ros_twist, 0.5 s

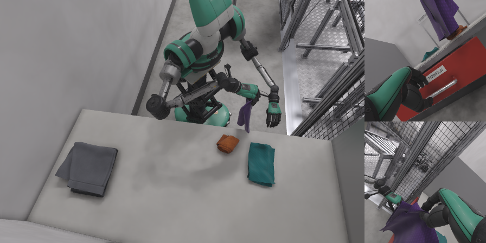R 465 -99 1087, 23 20 -95, 72 62 31, 0, tips 17 39 123, 20 54 126, 7 53 126, -12 48 122, -27 49 109. L 569 40 774, 36 -52 -78, -45 63 -63, 34, tips 15 -22 125, 21 -71 125, 4 -72 126, -13 -72 122, -28 -74 109. Base. Camera 709 -722 1950, -40 29 -87, 68 72 -8

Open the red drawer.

right_twist: {linear: {x: 0.000, y: 0.000, z: 0.000}, angular: {x: 0.00, y: 0.00, z: 0.00}}
right_gripper: {position: 0.000}
right_thumb: {thumb_x: 0.000, thumb_y: 0.000, thumb_z: 0.000}
right_index: {index_x: 0.000, index_y: 0.000, index_z: 0.000}
right_middle: {middle_x: 0.000, middle_y: 0.000, middle_z: 0.000}
right_ring: {ring_x: 0.000, ring_y: 0.000, ring_z: 0.000}
right_little: {little_x: 0.000, little_y: 0.000, little_z: 0.000}
left_twist: {linear: {x: 0.008, y: -0.013, z: -0.019}, angular: {x: 0.00, y: 0.00, z: 0.00}}
left_gripper: {position: 0.035}
left_thumb: {thumb_x: 0.000, thumb_y: 0.000, thumb_z: 0.000}
left_index: {index_x: 0.000, index_y: 0.000, index_z: 0.000}
left_middle: {middle_x: 0.000, middle_y: 0.000, middle_z: 0.000}
left_ring: {ring_x: 0.000, ring_y: 0.000, ring_z: 0.000}
left_little: {little_x: 0.000, little_y: 0.000, little_z: 0.000}
cmd_vel: {linear: {x: 0.000, y: 0.000}, angular: {z: 0.000}}
